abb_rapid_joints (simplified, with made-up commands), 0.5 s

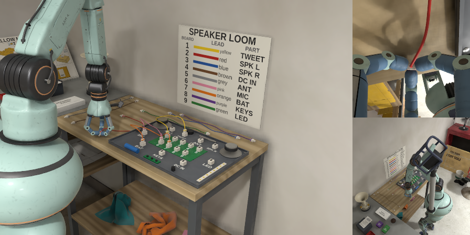R joints -21 34 135 -10 9 167, 289 122 11, -5 -1 -100, -72 -70 4, 8, tips 0 -13 132, 11 7 132, -9 5 131. Torso joints 306. Base. Camera -412 -900 603, 69 61 -39, 67 -74 2
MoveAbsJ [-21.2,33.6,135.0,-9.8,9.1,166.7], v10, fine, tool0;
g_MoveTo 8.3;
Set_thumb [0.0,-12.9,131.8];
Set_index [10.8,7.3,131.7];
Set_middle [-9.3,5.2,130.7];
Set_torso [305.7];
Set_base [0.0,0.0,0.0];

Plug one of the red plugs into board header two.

MoveAbsJ [-18.4,20.1,132.3,-7.0,22.5,138.9], v200, fine, tool0;
g_MoveTo 0.0;
Set_thumb [0.0,-3.9,125.8];
Set_index [0.7,-1.9,122.7];
Set_middle [-1.1,1.0,125.0];
Set_base [0.0,-0.1,0.0];
